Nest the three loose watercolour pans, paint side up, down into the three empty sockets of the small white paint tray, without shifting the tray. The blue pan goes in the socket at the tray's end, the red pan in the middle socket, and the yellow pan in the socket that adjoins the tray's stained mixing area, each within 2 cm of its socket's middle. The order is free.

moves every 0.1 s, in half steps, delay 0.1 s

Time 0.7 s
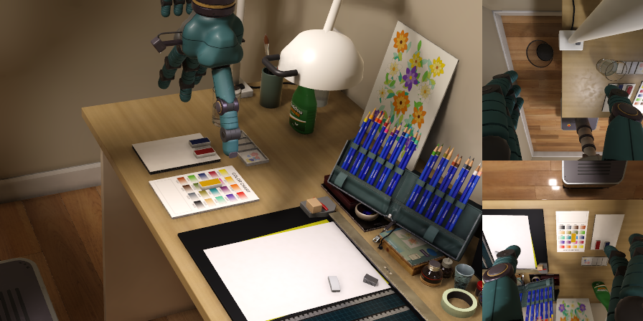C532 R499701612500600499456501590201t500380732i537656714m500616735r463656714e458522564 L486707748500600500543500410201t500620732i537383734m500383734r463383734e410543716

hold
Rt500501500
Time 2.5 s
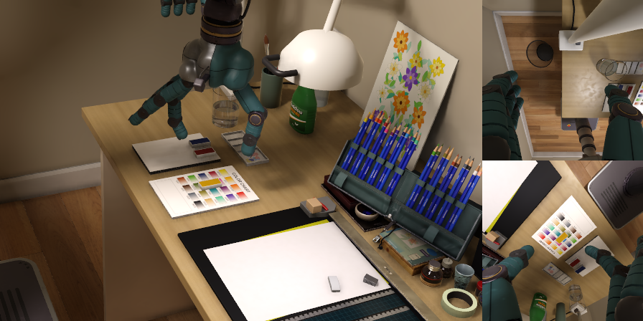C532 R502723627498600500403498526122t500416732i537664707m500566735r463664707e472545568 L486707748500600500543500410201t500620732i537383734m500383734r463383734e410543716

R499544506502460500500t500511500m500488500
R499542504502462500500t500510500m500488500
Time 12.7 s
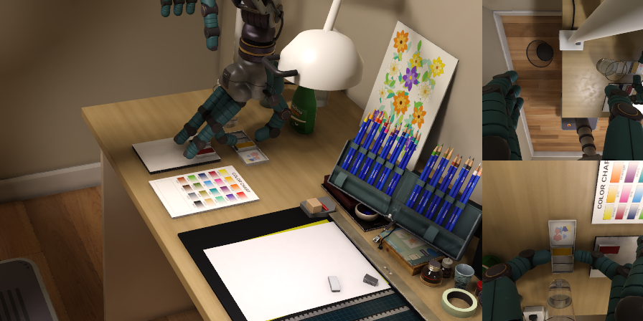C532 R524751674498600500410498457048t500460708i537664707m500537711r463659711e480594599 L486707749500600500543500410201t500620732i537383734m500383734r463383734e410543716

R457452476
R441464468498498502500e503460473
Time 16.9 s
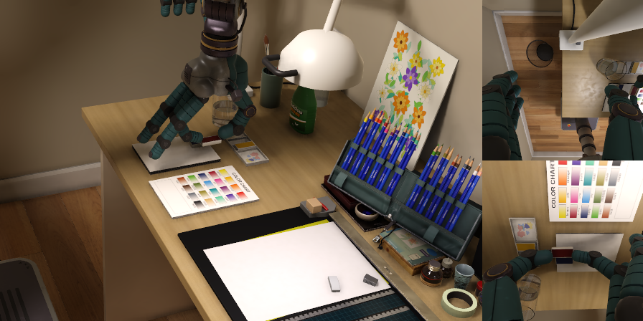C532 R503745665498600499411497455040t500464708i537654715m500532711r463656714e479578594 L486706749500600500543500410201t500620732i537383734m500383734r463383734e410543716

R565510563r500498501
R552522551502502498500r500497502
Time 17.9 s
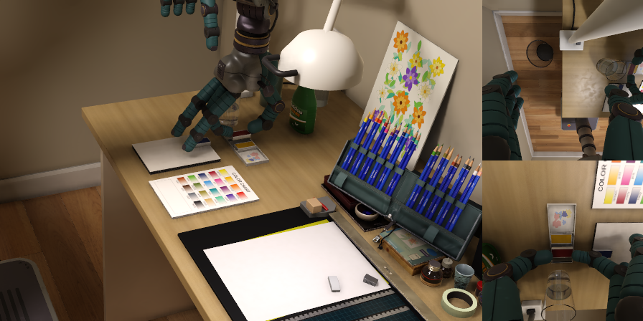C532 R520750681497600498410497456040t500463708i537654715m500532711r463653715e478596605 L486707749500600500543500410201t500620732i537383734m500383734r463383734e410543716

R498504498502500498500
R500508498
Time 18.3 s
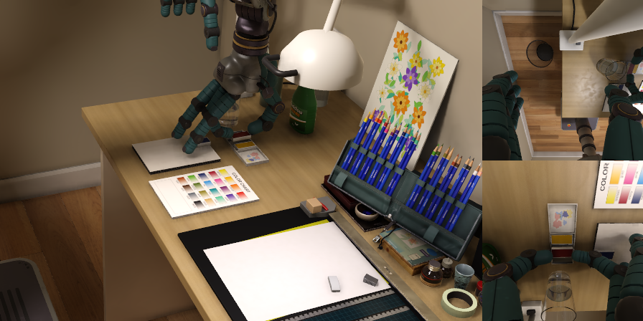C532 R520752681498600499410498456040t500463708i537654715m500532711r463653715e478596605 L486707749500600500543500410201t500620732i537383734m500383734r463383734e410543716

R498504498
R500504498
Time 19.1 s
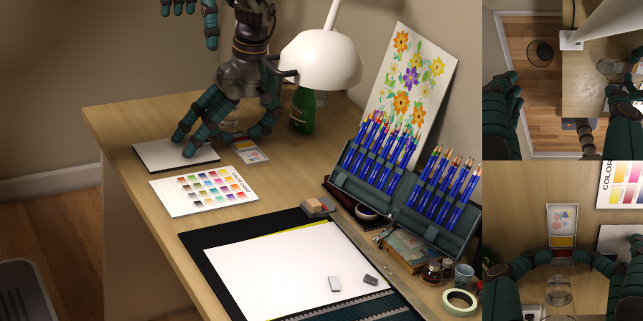C532 R520754681498600499410498456040t500463708i537654715m500532711r463653715e478598606 L486707749500600500543500410201t500620732i537383734m500383734r463383734e410543716

Ri500505497m500504500r500505496
Ri500507494r500508494
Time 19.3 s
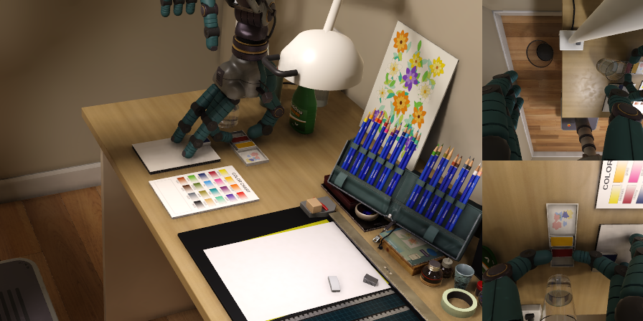C532 R520754681498600499410498456043t500462708i537654715m500534711r463653715e478598606 L486707749500600500543500410201t500620732i537383734m500383734r463383734e410543716

Ri500507494r500509493
Ri500504496r500507495
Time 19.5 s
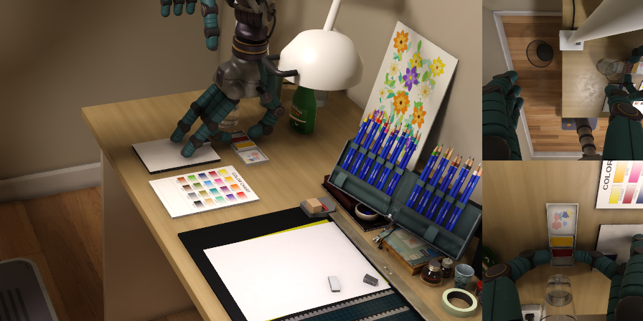C532 R520754681498600499410498456046t500461708i537659711m500536711r463657713e478598606 L486707749500600500543500410201t500620732i537383734m500383734r463383734e410543716

Rr500504497
Ri500507494
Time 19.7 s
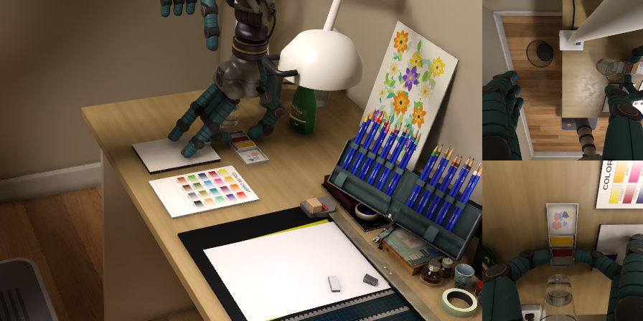C532 R520754681498600499410498456047t500461708i537656714m500537711r463662708e478598606 L486707749500600500543500410201t500620732i537383734m500383734r463383734e410543716

hold
Ri500506494
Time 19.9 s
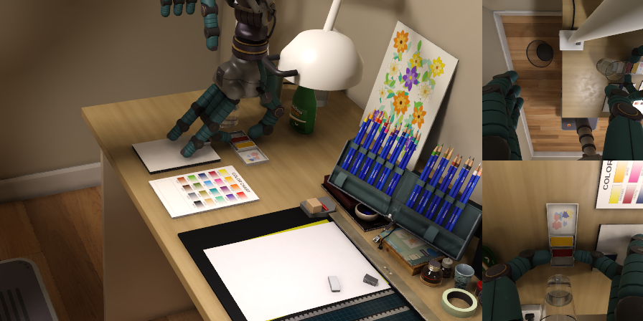C532 R520754681498600499410498456047t500461708i537658712m500537711r463664707e478598606 L486707749500600500543500410201t500620732i537383734m500383734r463383734e410543716

R500494498i500504496
R500488498r500500499
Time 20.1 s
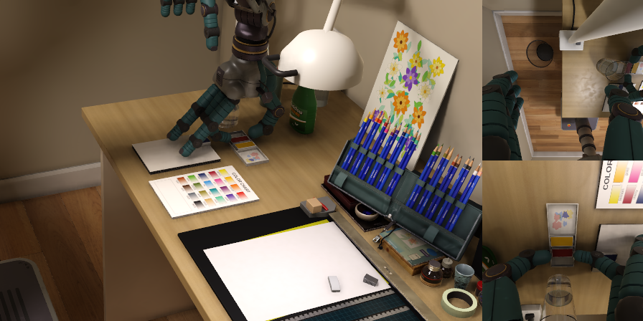C532 R520754681498600499410498456047t500461708i537661709m500537711r463664707e478598606 L486707749500600500543500410201t500620732i537383734m500383734r463383734e410543716

R498478498
R491462498i500506494r500501499
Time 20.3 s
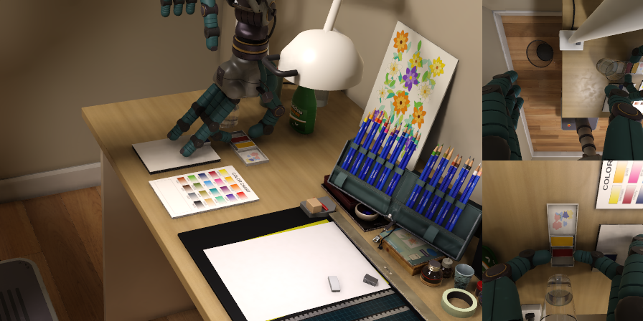C532 R520754681498600499410498456047t500461708i537660711m500537711r463663708e478598606 L486707749500600500543500410201t500620732i537383734m500383734r463383734e410543716

R482450493
R461448485e504456481
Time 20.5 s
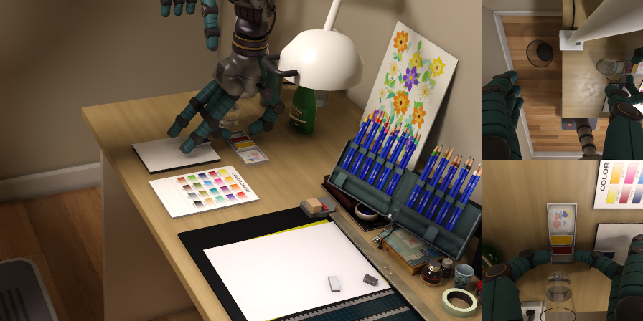C532 R520751681499600499410498456047t500461708i537660711m500537711r463664707e478595605 L486707749500600500543500410201t500620732i537383734m500383734r463383734e410543716

R437454477i500506494e504450477
R419474471
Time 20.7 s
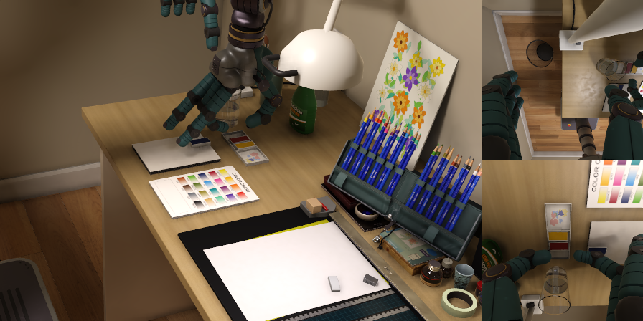C532 R516745680499600500410499456047t500461708i537660711m500537711r463665706e478588602 L486707749500600500543500410201t500620732i537383734m500383734r463383734e410543716

R415496469
R424514474
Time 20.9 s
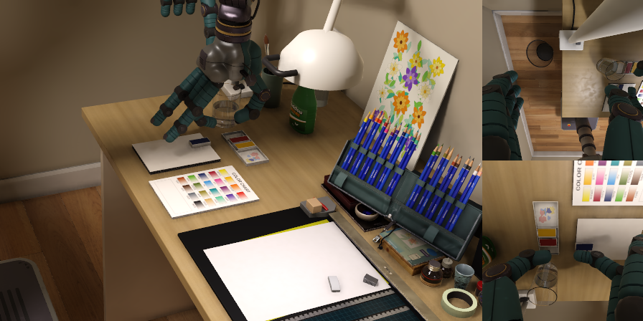C532 R508742677500600500410500456048t500461708i537660711m500537711r463664706e478580600 L486707749500600500543500410201t500620732i537383734m500383734r463383734e410543716

R443520480
R465520486497500505500
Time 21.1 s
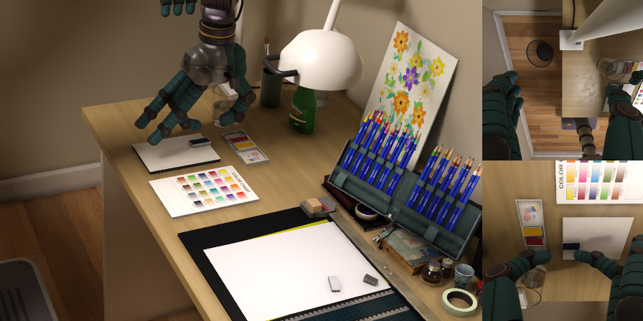C532 R498744674500600500410500456048t500461708i537660711m500537711r463664706e477576601 L486707749500600500543500410201t500620732i537383734m500383734r463383734e410543716

R482516493
R493508495
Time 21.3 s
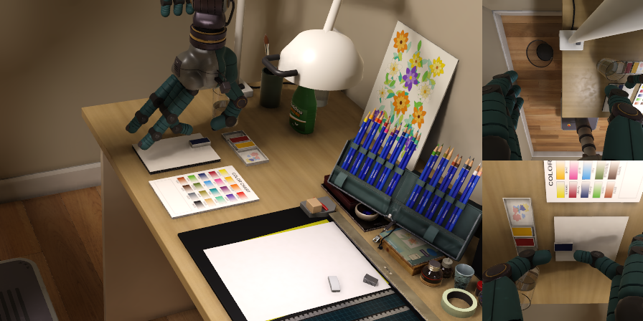C532 R496747673499600500410499456048t500461708i537660711m500537711r463664706e477577601 L486707749500600500543500410201t500620732i537383734m500383734r463383734e410543716

hold
hold
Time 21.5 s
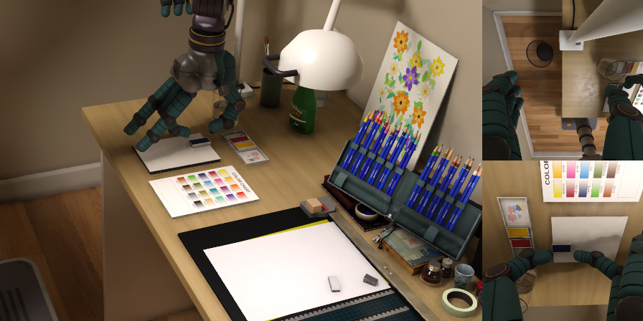C532 R495748673498600499410498456048t500461708i537660711m500537711r463664706e478578601 L486707749500600500543500410201t500620732i537383734m500383734r463383734e410543716

hold
R500502500
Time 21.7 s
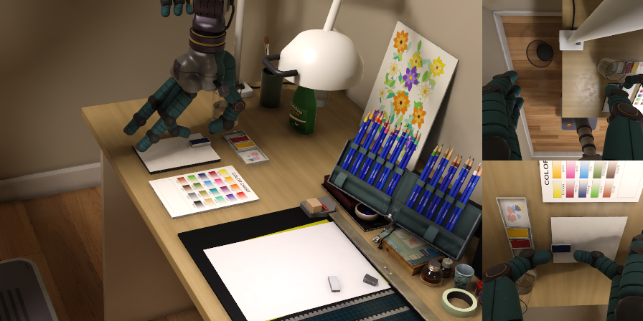C532 R495748673498600499410498456048t500461708i537660711m500537711r463664706e478578601 L486707749500600500543500410201t500620732i537383734m500383734r463383734e410543716

R502510502
R502512500
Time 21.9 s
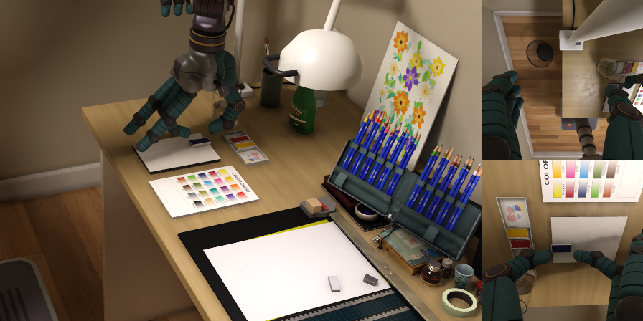C532 R495748673498600499410497456048t500461708i537660711m500537711r463664706e478579601 L486707749500600500543500410201t500620732i537383734m500383734r463383734e410543716

R502510500
R500510498
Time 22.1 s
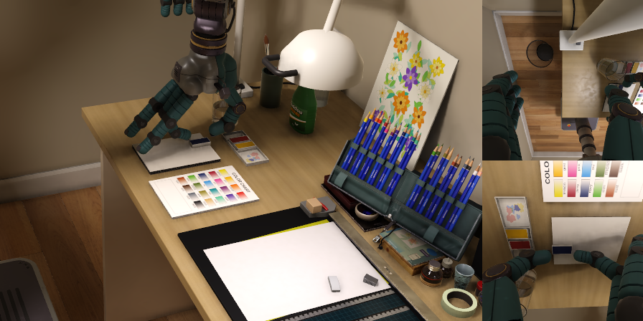C532 R496750673498600499410497456048t500461708i537660711m500537711r463664706e478580601 L486707749500600500543500410201t500620732i537383734m500383734r463383734e410543716

R498512498
R498508498
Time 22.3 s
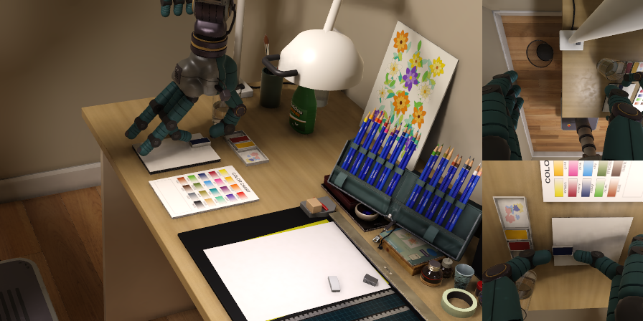C532 R496751673497600499410497456048t500461708i537660711m500537711r463664706e478582602 L486707749500600500543500410201t500620732i537383734m500383734r463383734e410543716

R500504500
hold
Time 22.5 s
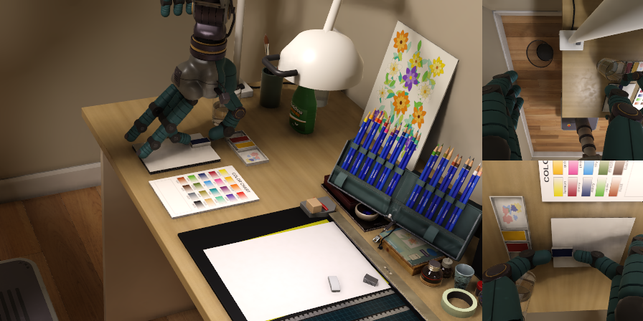C532 R496753673497600499410497456048t500461708i537660711m500537711r463664706e478583602 L486707749500600500543500410201t500620732i537383734m500383734r463383734e410543716

hold
hold
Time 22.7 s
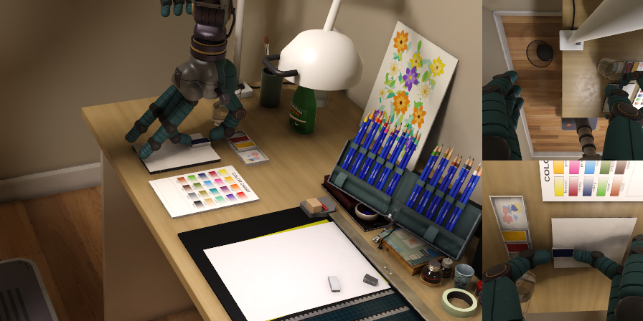C532 R496753673498600499410497456048t500461708i537660711m500537711r463664706e478583602 L486707749500600500543500410201t500620732i537383734m500383734r463383734e410543716

Rt500505500i500504496m500495499
hold
hold
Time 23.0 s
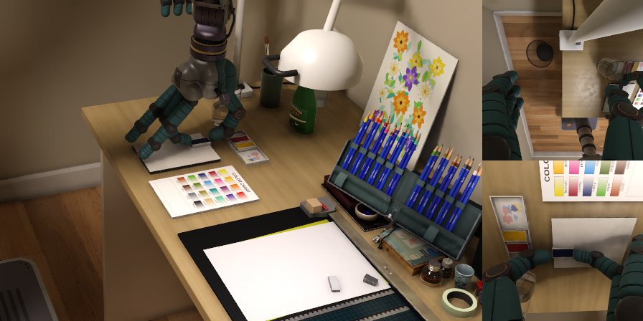C532 R496753673498600499410498456044t500462708i537659711m500535711r463664706e478583602 L486707749500600500543500410201t500620732i537383734m500383734r463383734e410543716

Rt500504500m500495500
Rt500499500m500498500r500498501
Ri500503497m500498499r500496504
Ri500502499r500493506
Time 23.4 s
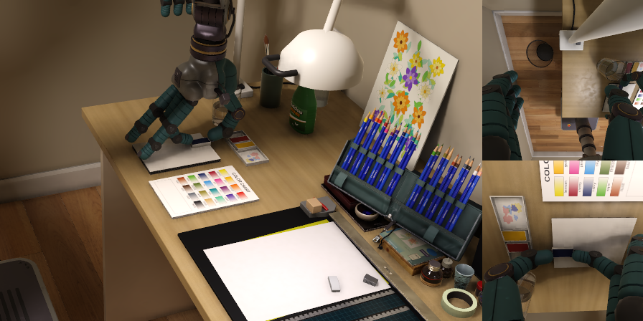C532 R496753673498600499410498456040t500464708i537658712m500533711r463663708e478583602 L486707749500600500543500410201t500620732i537383734m500383734r463383734e410543716

Rt500502499i500501499m500498499r500493506
Rr500497503
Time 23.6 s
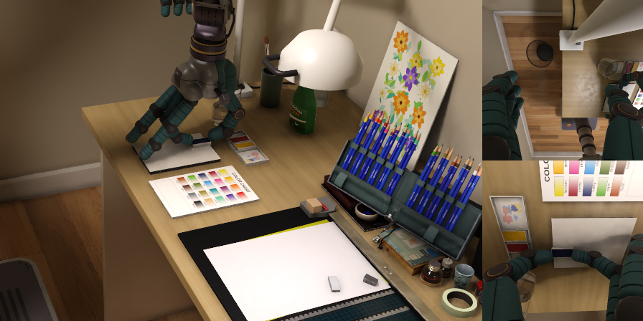C532 R496753673498600499410498456040t500463708i537657713m500532710r463662709e478583602 L486707749500600500543500410201t500620732i537383734m500383734r463383734e410543716

Ri500499501
Ri500496503r500505495
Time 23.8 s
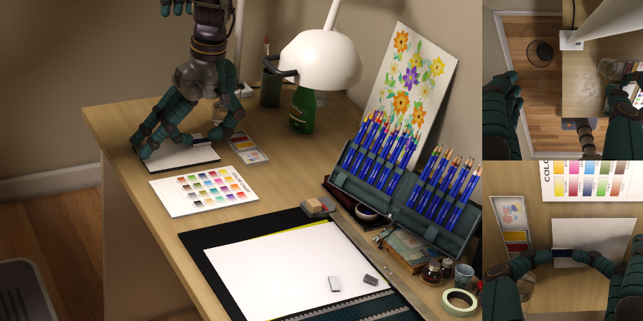C532 R496753673498600499410498456040t500463708i537659712m500532711r463653716e478583602 L486707749500600500543500410201t500620732i537383734m500383734r463383734e410543716

R498492498i500497503
R498484498i500499500
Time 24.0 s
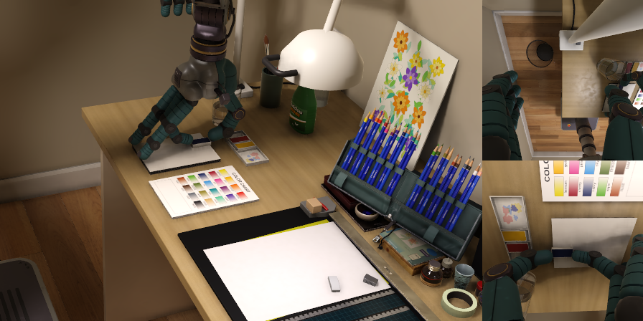C532 R496753673498600499410498456040t500464708i537658712m500532711r463655714e478583602 L486707749500600500543500410201t500620732i537383734m500383734r463383734e410543716

R502472502i500499501r500505496
R511460506
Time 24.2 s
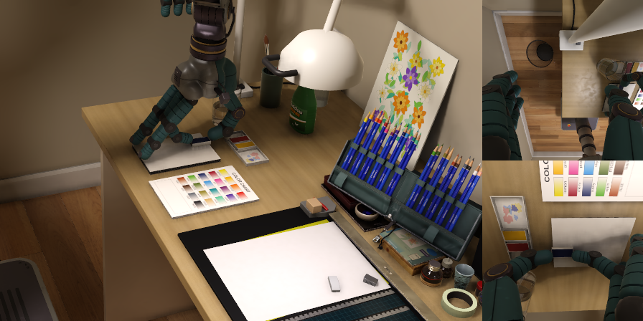C532 R496752673498600499410498456040t500464708i537656714m500532711r463651718e478582602 L486707749500600500543500410201t500620732i537383734m500383734r463383734e410543716

R526460517i500497502
R547468532i500500499
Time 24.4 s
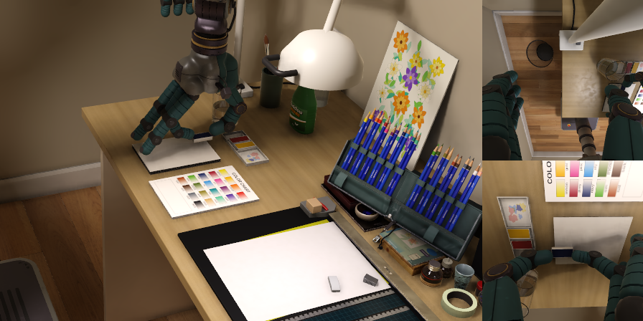C532 R497748674498600499410498456040t500464708i537656714m500532711r463653716e478579601 L486707749500600500543500410201t500620732i537383734m500383734r463383734e410543716

R563484541
R568502546i500500499
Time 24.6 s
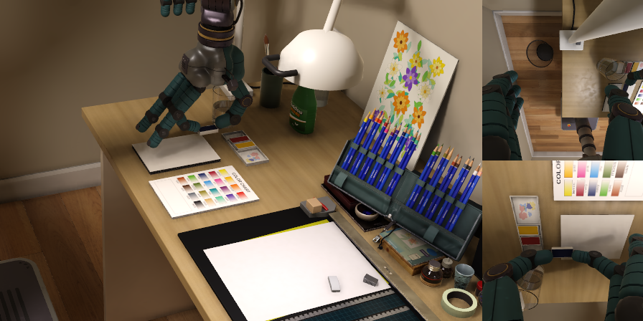C532 R502745677498600499410498456040t500464708i537653716m500532711r463655715e478580602 L486706749500600500543500410201t500620732i537383734m500383734r463383734e410543716

R561516541
R547522534
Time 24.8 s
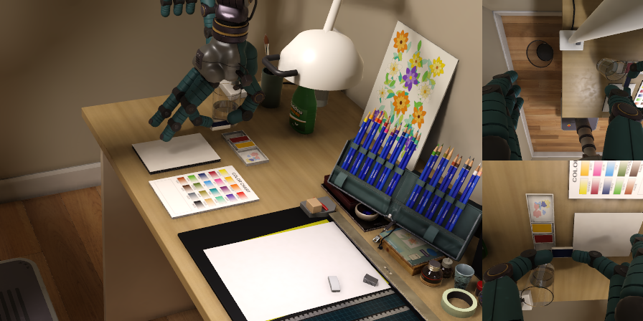C532 R509745682497600498410496456040t500464708i537655714m500532711r463655714e478586605 L486707749500600500543500410201t500620732i537383734m500383734r463383734e410543716

R533522522
R519518513
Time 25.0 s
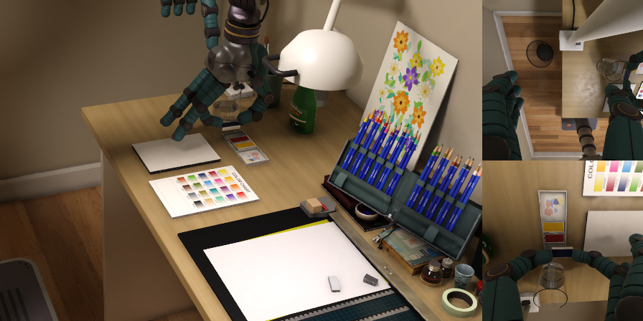C532 R514747686496600498410495456040t500464708i537653715m500532711r463655714e477593608 L486707749500600500543500410201t500620732i537383734m500383734r463383734e410543716

R507510505
hold
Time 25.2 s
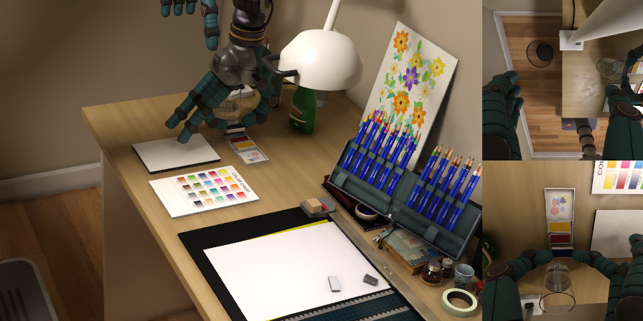C532 R517750688496600498410496456040t500464708i537653715m500532711r463655714e476597610 L486707749500600500543500410201t500620732i537383734m500383734r463383734e410543716

R500498498
hold
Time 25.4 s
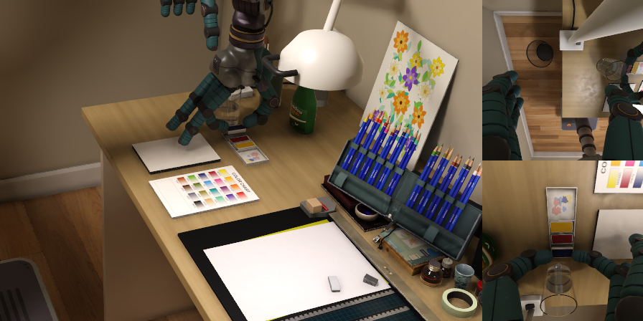C532 R517750688497600498410497456040t500464708i537653715m500532711r463655714e476597610 L486707749500600500543500410201t500620732i537383734m500383734r463383734e410543716

R498498498502500500500
hold
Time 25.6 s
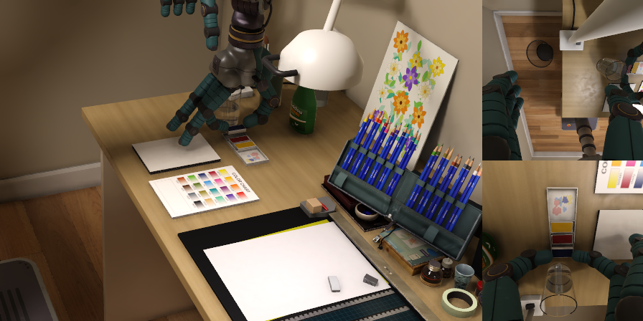C532 R517750688498600499410497456040t500464708i537653715m500532711r463655714e476597610 L486707749500600500543500410201t500620732i537383734m500383734r463383734e410543716

hold
R500502498
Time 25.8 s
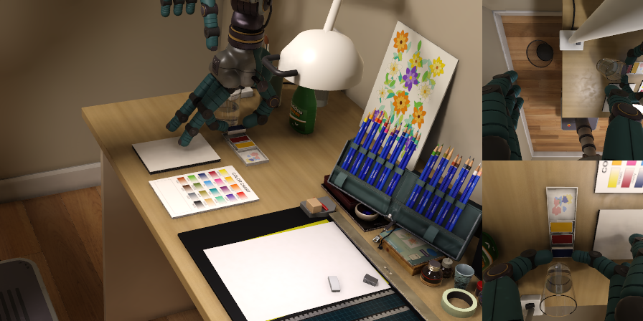C532 R517751688498600499410497456040t500464708i537653715m500532711r463655714e476597609 L486707749500600500543500410201t500620732i537383734m500383734r463383734e410543716

R498506498
R498508498
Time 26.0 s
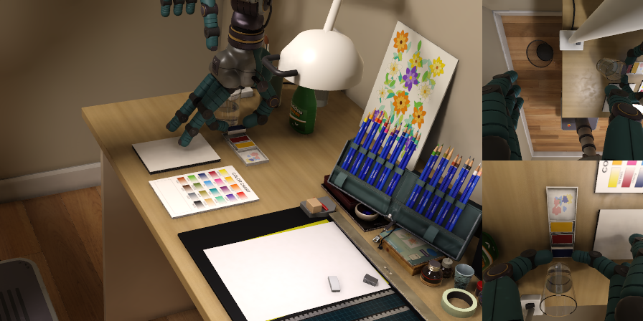C532 R517751688498600499410497456040t500464708i537653715m500532711r463655714e476598610 L486707749500600500543500410201t500620732i537383734m500383734r463383734e410543716

R498508500
R498506498
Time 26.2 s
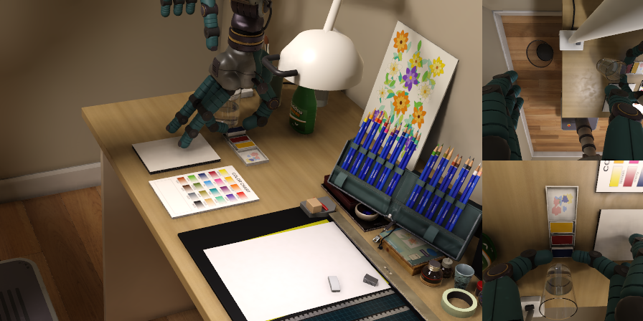C532 R517752688497600499410497456040t500464708i537653715m500532711r463655714e476599610 L486707749500600500543500410201t500620732i537383734m500383734r463383734e410543716

R498504498
R500502498
